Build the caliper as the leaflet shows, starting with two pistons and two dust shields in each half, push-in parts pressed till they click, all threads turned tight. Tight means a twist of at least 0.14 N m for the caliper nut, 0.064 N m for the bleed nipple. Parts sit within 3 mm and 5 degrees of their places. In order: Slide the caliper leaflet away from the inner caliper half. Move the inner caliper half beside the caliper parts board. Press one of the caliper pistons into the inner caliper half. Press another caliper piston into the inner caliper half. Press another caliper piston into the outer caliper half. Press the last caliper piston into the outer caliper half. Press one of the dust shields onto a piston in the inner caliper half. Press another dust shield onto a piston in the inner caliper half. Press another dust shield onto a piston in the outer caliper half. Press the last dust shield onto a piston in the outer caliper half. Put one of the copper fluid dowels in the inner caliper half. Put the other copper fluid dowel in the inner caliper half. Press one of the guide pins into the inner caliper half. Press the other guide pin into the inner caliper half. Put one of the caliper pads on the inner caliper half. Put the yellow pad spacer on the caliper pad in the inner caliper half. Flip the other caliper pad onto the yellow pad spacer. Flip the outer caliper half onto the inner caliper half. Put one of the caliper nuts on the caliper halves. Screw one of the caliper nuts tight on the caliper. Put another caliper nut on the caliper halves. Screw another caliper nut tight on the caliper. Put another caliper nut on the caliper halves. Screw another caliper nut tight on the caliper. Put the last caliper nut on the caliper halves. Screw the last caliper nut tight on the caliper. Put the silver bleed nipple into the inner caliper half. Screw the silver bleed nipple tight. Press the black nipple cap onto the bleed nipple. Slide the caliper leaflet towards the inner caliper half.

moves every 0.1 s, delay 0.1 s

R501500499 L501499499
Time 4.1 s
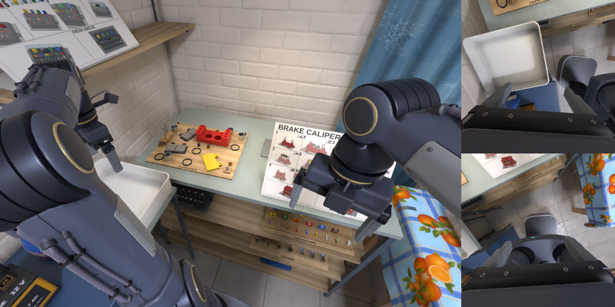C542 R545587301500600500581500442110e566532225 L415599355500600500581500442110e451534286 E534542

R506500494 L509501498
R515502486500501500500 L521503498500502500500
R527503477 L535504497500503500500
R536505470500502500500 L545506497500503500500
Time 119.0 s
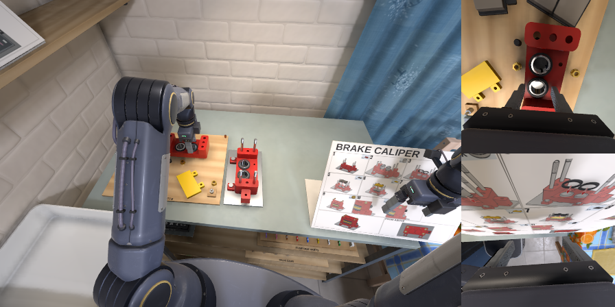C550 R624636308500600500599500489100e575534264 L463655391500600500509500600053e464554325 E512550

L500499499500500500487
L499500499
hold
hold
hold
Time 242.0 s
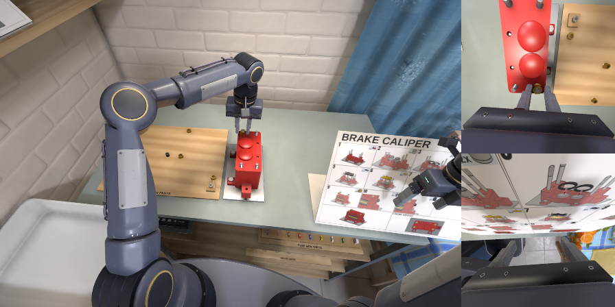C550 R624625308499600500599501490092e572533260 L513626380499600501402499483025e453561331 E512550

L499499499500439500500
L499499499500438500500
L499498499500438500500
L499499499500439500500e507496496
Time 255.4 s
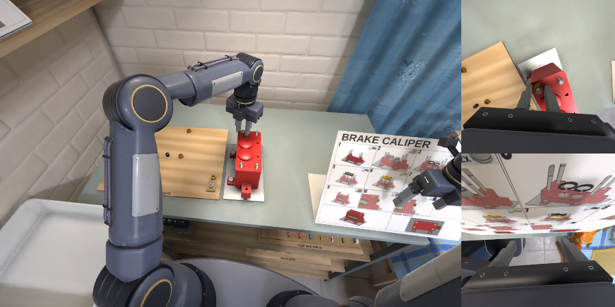C550 R624625308499600500599501490092e572533260 L513626380500600499593499463025e462553323 E512550

L499499499500439500500
L499499499500438500500
L500499499500439500500
L500499499501438500500
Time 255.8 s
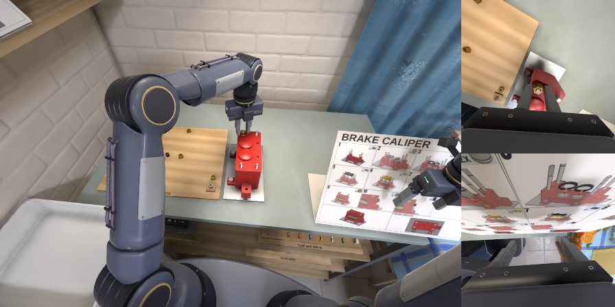C550 R624625308499600500599501490092e572533260 L514626380501600499588500548025e466550320 E512550

L499499499501440500500
L499499499500439500500e509498495
L499500500500442500475
L499500500500462500500
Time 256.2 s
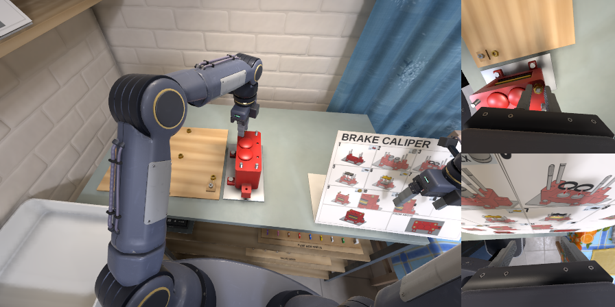C550 R624625308499600500599501490092e572533260 L514626380501600500523500597025e470548317 E512550

L499499499500485500500
hold
hold
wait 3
L499499499500524500500
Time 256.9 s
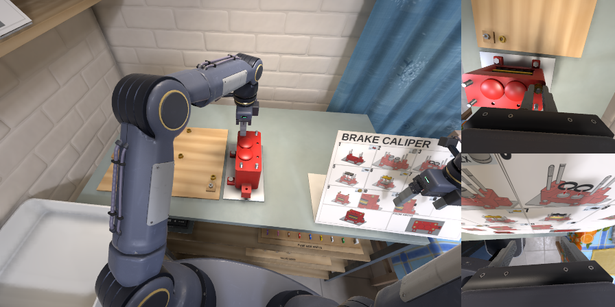C550 R624625308499600500599501490092e572533260 L514626380501600500510500600016e470548317 E512550

L499499499500548500500
L499499499500561500500
L499499499500560499500
L499499499500560499500
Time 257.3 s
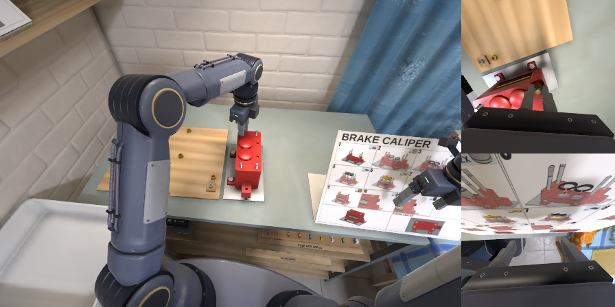C550 R624625308499600500599501490092e572533260 L514626380501600500568500573016e467550319 E512550

L499499499500560500500
L499499499500562500500
L499499499500561500500
L499499499500561500500
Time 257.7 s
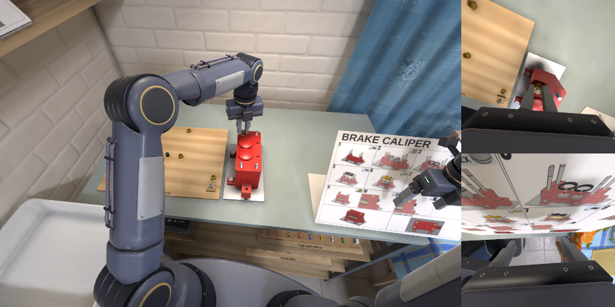C550 R624625308499600500599501490092e572533260 L513626380500600499599500485016e463552322 E512550

L499499499500560500500
L499499499500561500500e490509510
L499499499499562500500
L499499499499561500500
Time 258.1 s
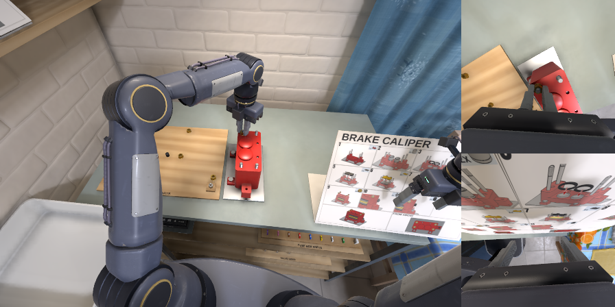C550 R624625308499600500599501490092e572533260 L513626380499600499562500422016e459555325 E512550

L499499499500561500500
L499499499500562499500
L499499499500561500500
L499499499500560500500
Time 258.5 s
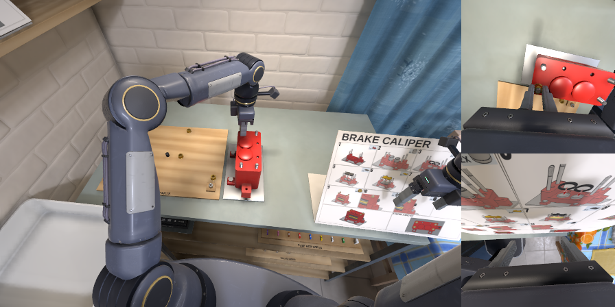C550 R624625308499600500599501490092e572533260 L513626380499600500481500402016e456557328 E512550

L499499499500561500500
L499499499500561500500
L499499499499562500500e492511509
L499499499500560500500
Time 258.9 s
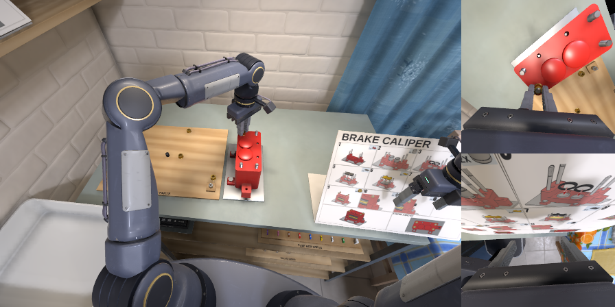C550 R624625308499600500599501490092e572533260 L513626380499600501413500451016e453560330 E512550

L499499499500558500500
L499499499500538500500
hold
hold
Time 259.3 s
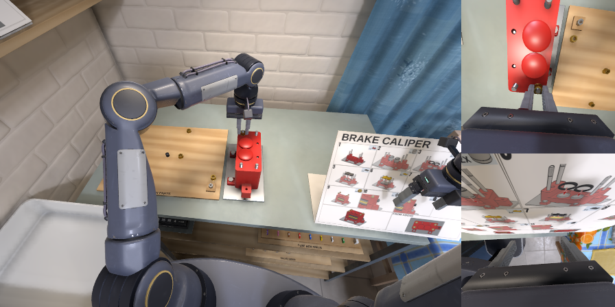C550 R624625308499600500599501490092e572533260 L513626380500600501401499513016e451562332 E512550

L499499499500502500500
hold
hold
L499499499500502500510
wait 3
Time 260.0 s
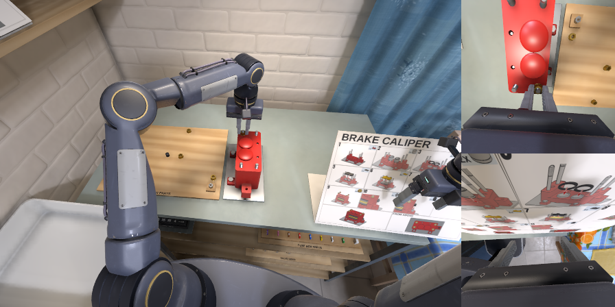C550 R624625308499600500599501490092e572533260 L513626380500600501401499514026e451562332 E512550

hold
L499499499500500500500
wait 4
L500500499
hold
L500499499
hold
hold
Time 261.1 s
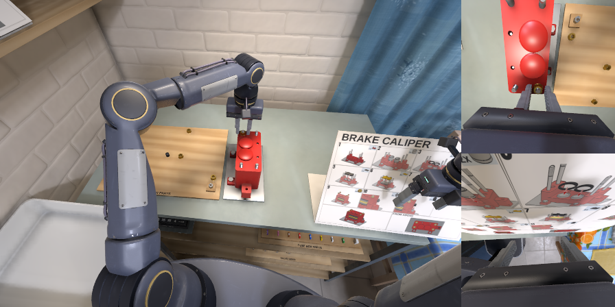C550 R624625308499600500599501490092e572533260 L514626380499600501401499514026e451562332 E512550

L499488499500497500500
L496479499500492500500
L481485498500482500500
L464500497500473500506
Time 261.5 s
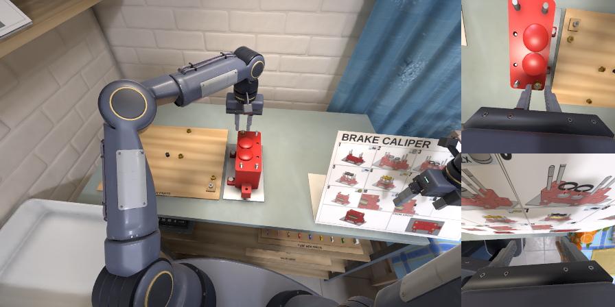C550 R624625308499600500599501490092e572533260 L509621380499600501400499496026e450560330 E512550

L451512497500467499500
L449517497500466499500
L447520497500466500500
L448520496500466500500e472494485
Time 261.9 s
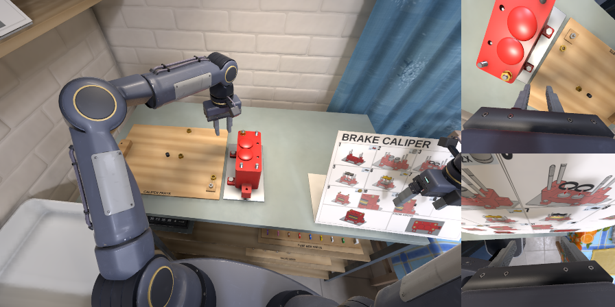C550 R624625308499600500599501490092e572533260 L491627380500600501410500456032e437555324 E512550

L448520496500466500500
L447521496500465500500
L449520497500466500500
L449520497500467500500
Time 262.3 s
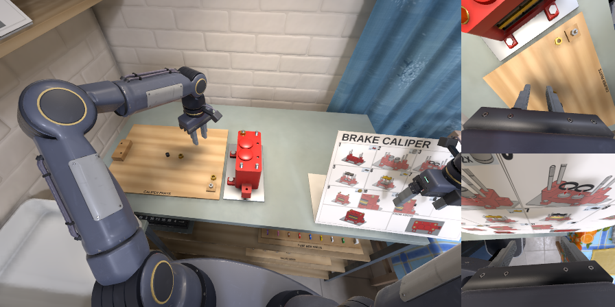C550 R624625308499600500599501490092e572533260 L467637379500600500447500415032e427553317 E512550

L454520497500470500500
L460522496500473500500
L476522497500482500500
L491520499500491500500
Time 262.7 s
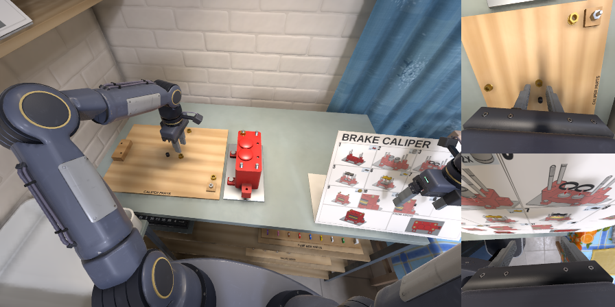C550 R624625308499600500599501490092e572533260 L454645379500600500475500403032e423553315 E512550

L499512499500497500500
L500504499
hold
hold
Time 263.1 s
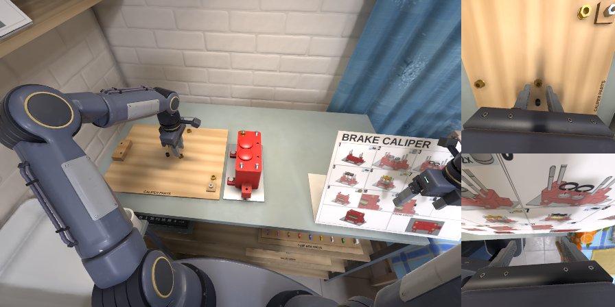C550 R624625308499600500599501490092e572533260 L453648379500600500478500402032e423554316 E512550

L500507499500498500500
L500514499500496500500
L500518499500496500500
L500515500
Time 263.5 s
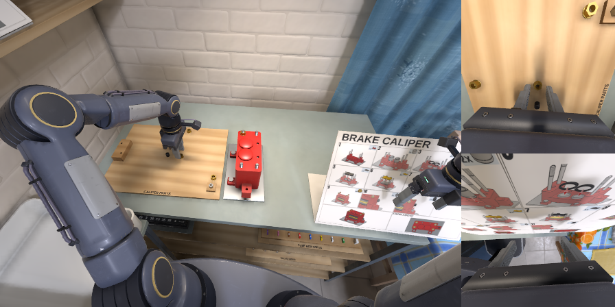C550 R624625308499600500599501490092e572533260 L453654379500600500483500402032e423555317 E512550

L500510500
hold
hold
L500499499500500500468
hold
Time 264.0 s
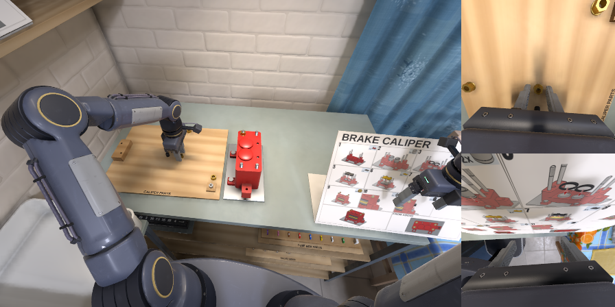C550 R624625308499600500599501490092e572533260 L453656379500600500483500402032e423556319 E512550

hold
hold
hold
hold
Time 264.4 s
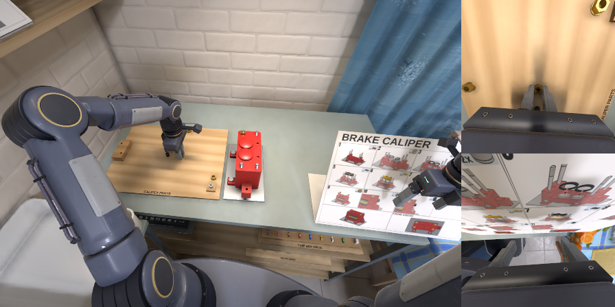C550 R624625308499600500599501490092e572533260 L454656379500600500483500402016e423556319 E512550

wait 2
L503490499500493500500
L509481499500485500500
L519476500500475500500
L528478500500468500500
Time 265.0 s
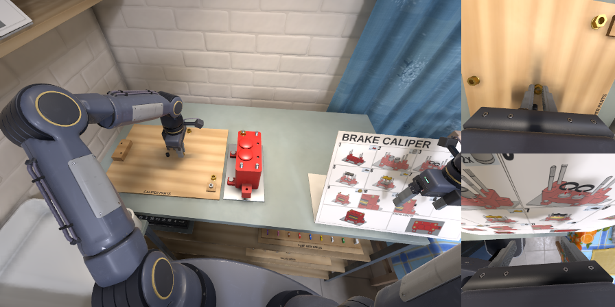C550 R624625308499600500599501490092e572533260 L457650379500600500502500400016e426554317 E512550

L534479500500464500500
L535479500500463500500
L534479500500463500500
L535479500500462500500
